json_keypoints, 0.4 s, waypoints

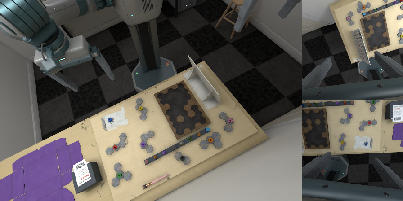R 663 -275 1304, 0 0 -100, 0 -100 0, 128. L 677 293 1370, 0 0 -100, 0 -100 0, 128. Base. Camera 974 -82 1700, -40 -3 -91, 25 96 -14
{"right": {"points": [663.5, -274.5, 1424.3, 663.3, -200.6, 1304.3, 663.2, -348.6, 1304.4]}, "left": {"points": [677.0, 292.8, 1490.0, 676.9, 218.8, 1370.0, 676.8, 366.8, 1370.0]}, "base": [0.0, 0.0, 0.000]}

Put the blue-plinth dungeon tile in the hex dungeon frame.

{"right": {"points": [663.6, -274.4, 1424.5, 663.4, -200.6, 1304.3, 663.4, -348.6, 1304.6]}, "left": {"points": [677.3, 292.9, 1490.1, 677.1, 218.7, 1370.2, 677.0, 366.7, 1370.0]}, "base": [66.8, -92.8, 0.063]}
